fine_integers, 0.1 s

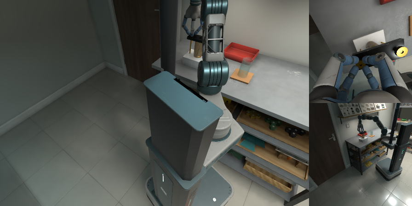R 417 494 1068, 0 0 -100, -74 -67 1, 21, tips 0 -20 155, 20 0 156, 0 21 156, -20 0 156. Base. Camera -393 -228 1564, 39 57 -73, 80 -60 -5
41661,49447,106817,28687,-12672,-13,2114,0,-1951,15493,1961,0,15560,0,2064,15612,-2039,0,15571,0,0,0

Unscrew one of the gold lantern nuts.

41713,49568,106799,30935,-5640,17,619,0,-997,15011,97,0,14555,0,51,14537,-123,0,14497,-1,1,0
